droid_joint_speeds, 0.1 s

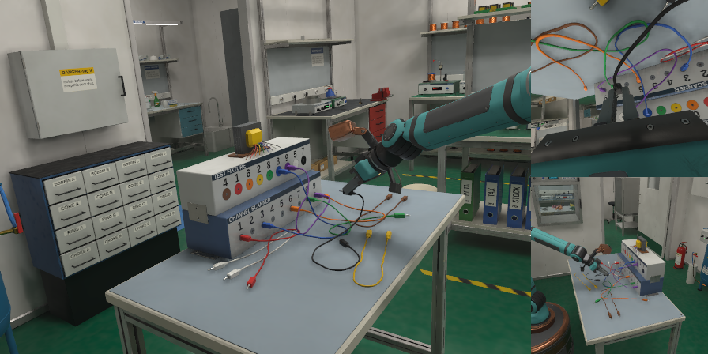R joints 22 -17 127 33 27 -43, 595 -160 122, 74 -3 -67, 5 100 0, 12. Camera -41 804 481, 68 -68 -26, -72 -69 -9

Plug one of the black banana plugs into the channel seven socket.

[-0.07, 0.49, -0.27, 0.48, 0.01, -0.65, 1.00]
